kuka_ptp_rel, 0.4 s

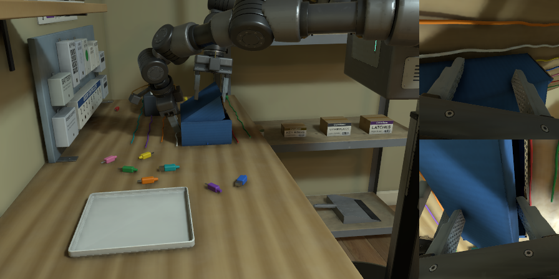R joints 108 17 -111 99 -58 11 75, 552 -68 112, 11 22 -97, -98 -14 -14, 71. L joints 93 -10 -132 32 -35 62 -11, 653 -46 49, -19 -49 -85, 13 -87 47, 65. Torso joints 706. Base. Camera 489 1053 371, 6 -94 -33, -100 -5 -2

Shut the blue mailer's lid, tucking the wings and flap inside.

R: PTP_REL {A1 -1.01, A2 2.24, A3 -0.02, A4 9.03, A5 2.21, A6 -13.07, A7 3.67}
R: GRIP(69.9)
L: PTP_REL {A1 0.10, A2 0.15, A3 0.21, A4 0.35, A5 -0.14, A6 -0.25, A7 -0.09}
